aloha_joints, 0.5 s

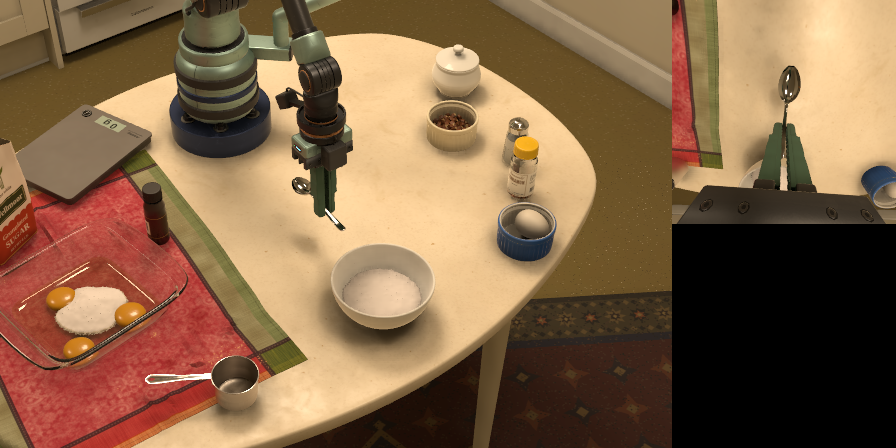R joints -38 17 121 40 -3, 286 223 91, 2 2 -100, -66 75 0, 6. Camera 1506 404 1190, -73 -10 -68, -13 99 -1
[-0.663, 0.301, 2.119, 0.697, -0.061, 0.07]

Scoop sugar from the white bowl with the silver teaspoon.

[-0.687, 0.407, 1.802, 0.721, -0.146, 0.01]
